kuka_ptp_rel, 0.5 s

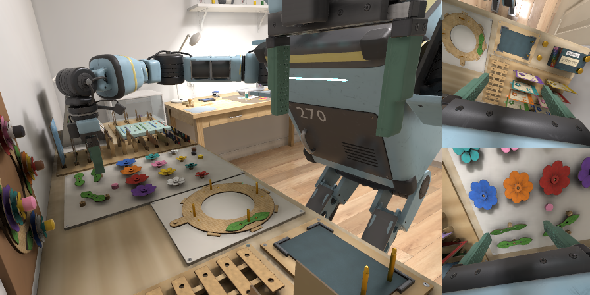R joints 127 38 -97 64 -84 88 -151, 644 -319 51, -1 1 -100, 5 100 1, 110. L joints 155 48 -99 99 -66 102 -128, 489 263 240, 0 0 -100, 0 100 0, 110. Torso joints 338. Base. Camera 713 424 298, -50 -80 -33, -83 55 -7

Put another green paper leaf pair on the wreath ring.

R: PTP_REL {A1 -1.14, A2 0.09, A3 0.03, A4 -2.91, A5 -0.53, A6 -1.08, A7 -4.22}
